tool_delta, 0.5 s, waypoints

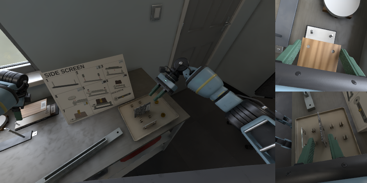R 86 425 363, -65 67 -36, -48 1 88, 32. L -634 478 304, -41 89 -22, -49 -1 87, 89. Base. Head -4 47. Camera 558, 0 73 69, 100 0 0

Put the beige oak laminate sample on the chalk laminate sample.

R500499500499499500500 L499502513501500499486 B500500500
